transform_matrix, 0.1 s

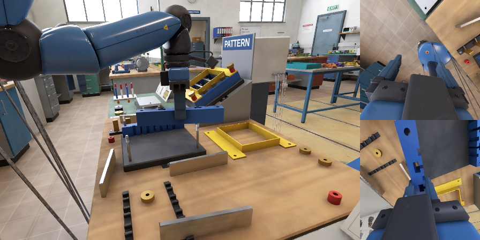R 336 -276 152, 0 -1 -100, 76 65 -1, 28. L 338 298 175, 0 0 -100, 0 -100 0, 94. Base. Camera -64 -588 313, 74 58 -34, 60 -80 -4
right matrix: -0.646 0.763 -0.004 0.336 0.763 0.646 -0.006 -0.276 -0.002 -0.007 -1.000 0.152; gripper: 0.028
left matrix: 1.000 -0.001 0.000 0.338 -0.001 -1.000 0.000 0.298 0.000 0.000 -1.000 0.175; gripper: 0.094
base: 0.000 0.000 0.000

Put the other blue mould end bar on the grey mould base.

right matrix: -0.796 0.605 -0.004 0.316 0.605 0.796 0.002 -0.242 0.005 -0.001 -1.000 0.152; gripper: 0.000
left matrix: 1.000 -0.001 0.002 0.337 -0.001 -1.000 -0.001 0.299 0.002 0.001 -1.000 0.175
